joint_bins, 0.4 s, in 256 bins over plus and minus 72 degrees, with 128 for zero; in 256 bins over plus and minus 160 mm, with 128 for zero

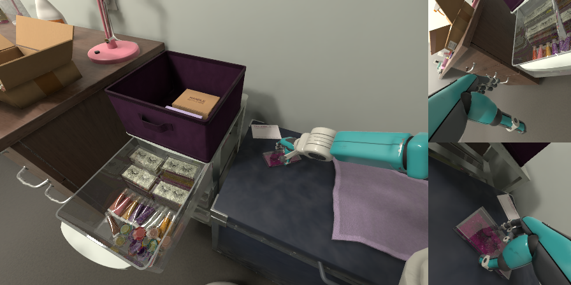R joints 75 78 -99 88 47 -22 54, 377 -351 18, 0 1 -100, 98 -17 0, 30, tips 10 3 82, 10 59 83, 4 29 49, -6 27 44, -14 25 39. L joints 42 106 -54 131 52 -35 55, 312 285 127, 0 0 -100, -100 0 0, 63, tips 10 8 81, 14 -69 82, 3 -70 83, -8 -70 80, -19 -69 68. Torso joints 121. Camera 157 -31 454, 61 -26 -75, -39 -92 0

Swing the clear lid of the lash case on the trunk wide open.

115 131 138 132 95 133 157 48 128 135 128 128 123 128 128 128 126 128 128 127 129 128 126 128 128 128 128 128 128 128 255 128 128 128 128 128 128 128 128 128 128 128 128 128 128 128 128
